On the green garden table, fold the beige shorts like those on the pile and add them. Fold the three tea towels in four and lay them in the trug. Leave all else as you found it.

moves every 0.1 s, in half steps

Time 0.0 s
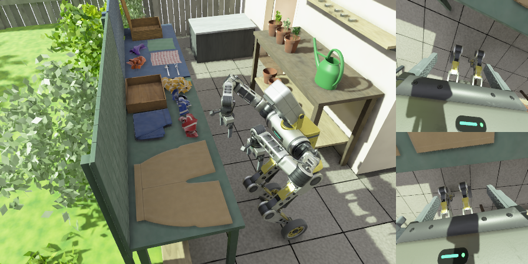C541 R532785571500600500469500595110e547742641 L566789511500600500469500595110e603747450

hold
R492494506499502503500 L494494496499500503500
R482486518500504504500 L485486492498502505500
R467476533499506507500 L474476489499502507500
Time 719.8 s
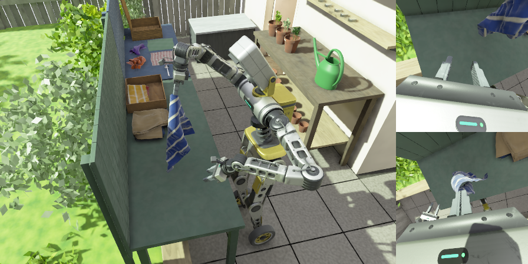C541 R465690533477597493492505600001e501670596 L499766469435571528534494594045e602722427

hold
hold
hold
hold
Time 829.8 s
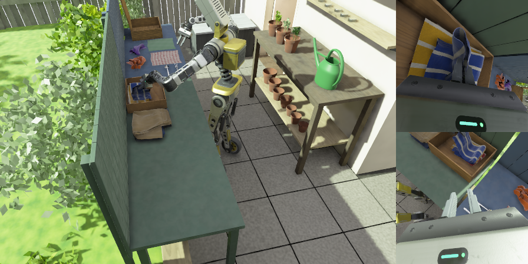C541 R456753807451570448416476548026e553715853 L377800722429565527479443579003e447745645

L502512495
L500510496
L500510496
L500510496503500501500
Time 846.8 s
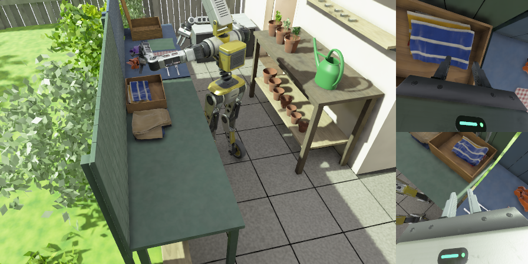C541 R455753807451570448415476547026e554717838 L377782755468595498480495598050e419731689

L505490493
hold
hold
R500500500500500500540 L513494495499500503530
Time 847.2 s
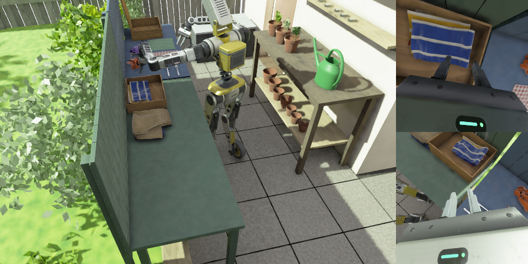C541 R455753807451570448415476547026e554717838 L377781755469595500480493598050e420730687

R500500500500500500540 L533488490496500506500
R500500500500500500534 L553480484494500510500
R500500500 L567474481493500513500
L574472478492500515500
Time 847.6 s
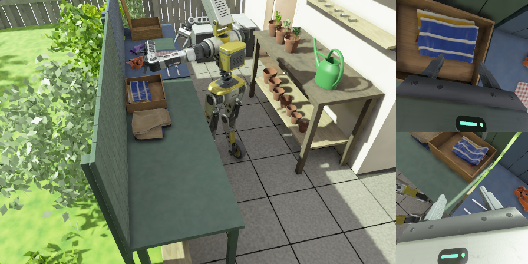C541 R455753807451570448415476547080e554717838 L388777752462592497481495598080e421729682

L574472478492500515500
L574472478492500515500
L571472481491498514500
L559476483494498510500
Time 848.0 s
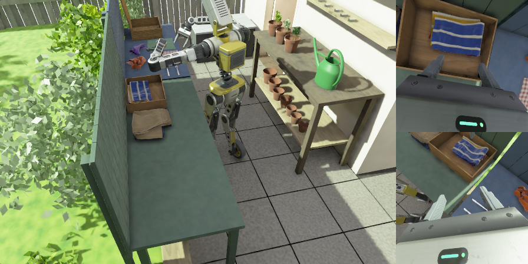C541 R455753807451570448415476547080e554717838 L404771747452587492481499598080e421728680

L542482490496500509500
L521492493
hold
L500500500
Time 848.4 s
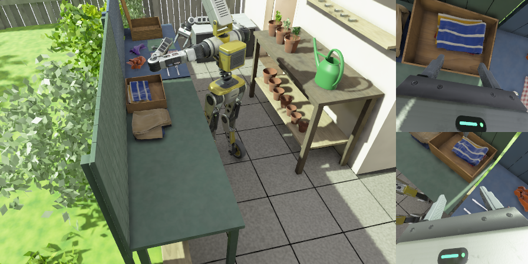C541 R455753807451570448415476547080e554717838 L409768745448585490481500598080e421728681

hold
hold
L500500500
hold
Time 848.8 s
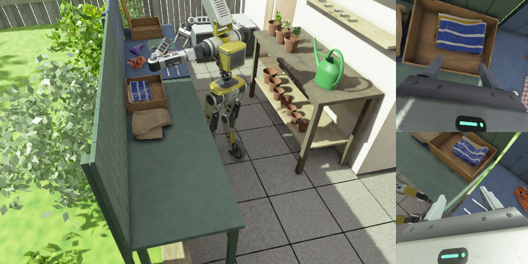C541 R455753807451570448415476547080e554717838 L410768745448585490481500598080e421728681

hold
hold
hold
hold
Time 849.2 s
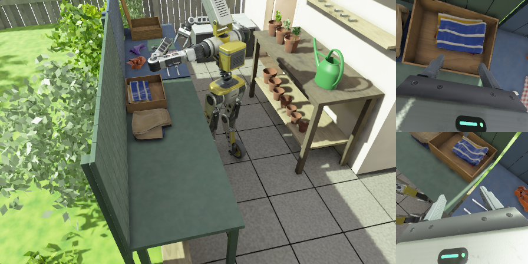C541 R455753807451570448415476547080e554717838 L410768745448585490481500598080e421728681

done
